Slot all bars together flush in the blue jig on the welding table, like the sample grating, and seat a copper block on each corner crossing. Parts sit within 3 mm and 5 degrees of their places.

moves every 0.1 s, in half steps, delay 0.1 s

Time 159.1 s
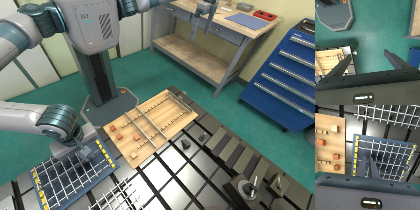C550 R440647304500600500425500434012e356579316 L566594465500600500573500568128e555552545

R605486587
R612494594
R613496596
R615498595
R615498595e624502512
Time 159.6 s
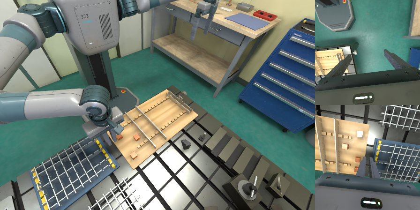C550 R462646322499600500425500434012e377580315 L566594465500600500573500568128e555552545

R616498597
R616498597
R616498597
R615498595499502498500
R615498595
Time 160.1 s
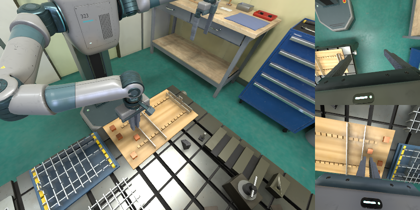C550 R482646338499600500425499434012e397580319 L566594465500600500573500568128e555552545

R615498595
R613498596
R613498596
R613498596
R615498595
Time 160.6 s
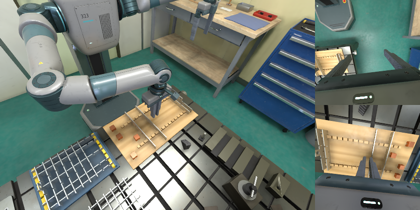C550 R507646358499600500424499435012e427581332 L566594465500600500573500568128e555552545

R615498595
R615498595
R612498594
R606500589
R595506580
